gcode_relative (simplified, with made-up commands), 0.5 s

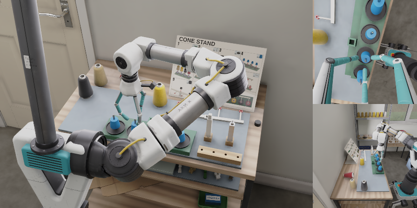R 446 -103 114, 1 0 -100, -94 34 -1, 45, tips 0 -29 199, 25 15 199, -25 14 199. Base. Camera -488 -485 1103, 70 22 -68, 26 -96 -4

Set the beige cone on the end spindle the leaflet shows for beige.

G91 G1 X76.7 Y78.8 Z21.5 A0.0 B0.0 C0.0 S48.2
